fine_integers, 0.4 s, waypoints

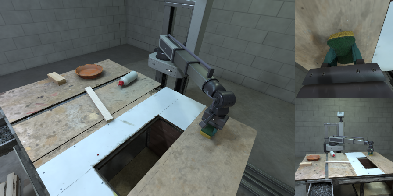R 477 583 19, 0 -1 -100, 0 -100 1, 39. Camera 1059 650 552, -62 -50 -60, -66 75 6
47705,58313,1860,31329,-44,1,3942

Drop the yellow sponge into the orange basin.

47694,58525,5724,31393,-34,4,3853
